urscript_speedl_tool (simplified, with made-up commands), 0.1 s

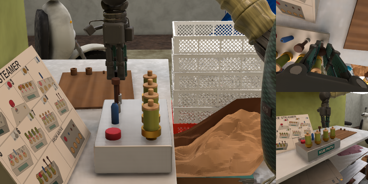R -67 406 1242, 0 100 0, 15 0 99, 20. Camera 581, -1 35 94, 100 2 0

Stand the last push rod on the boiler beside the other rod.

speedl(in_tool([0.000, 0.000, 0.000, 0.00, 0.00, 0.00]), a=5)
rq_move(171)
